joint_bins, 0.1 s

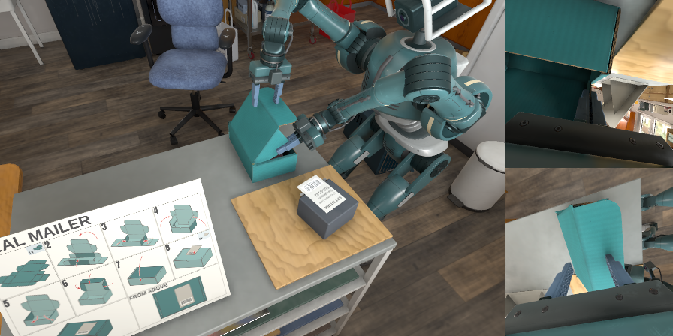R joints 128 20 -112 82 -59 85 -33, 500 -78 211, 11 1 -99, -99 3 -11, 61. L joints 128 8 -133 123 -142 69 132, 506 37 108, 90 -6 -44, 7 100 2, 2. Torso joints 258. Base. Camera 874 643 757, -29 -63 -72, -91 41 0

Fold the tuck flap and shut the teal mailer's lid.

122 126 127 121 130 131 124 144 128 128 128 128 128 128 128 1 128 128 128 128
